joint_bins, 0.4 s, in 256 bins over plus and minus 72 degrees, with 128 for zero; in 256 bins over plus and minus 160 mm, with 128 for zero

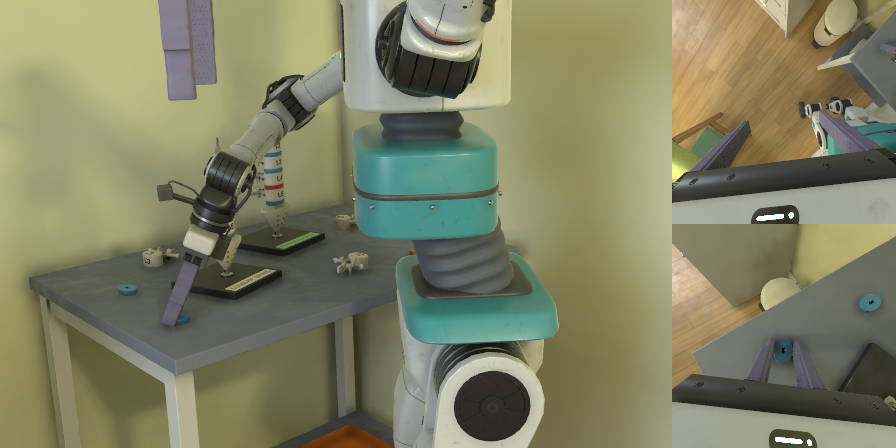R joints 55 44 -92 114 -150 72 81, 447 -166 776, 42 0 -91, 0 -100 0, 34. L joints 13 124 16 113 133 -101 28, 293 370 1212, 0 0 -100, 0 -100 0, 128. Torso joints 396. Base. Camera 154 1223 1287, 1 -97 -26, -100 0 -4

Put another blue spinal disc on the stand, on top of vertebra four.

136 132 130 137 137 134 126 0 128 128 128 128 128 128 128 255 128 128 128 128
